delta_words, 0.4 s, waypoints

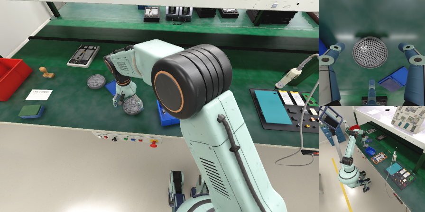R -153 572 390, 0 100 0, -82 0 58, 136, tips 0 -76 147, 66 38 146, -66 38 147. Base. Head 5 58. Camera 636, 0 85 53, 100 0 0

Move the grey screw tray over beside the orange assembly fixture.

R right 6 down 40 away 4 tipaway 0 close 17t500509502i490495502m510494502 B500500500
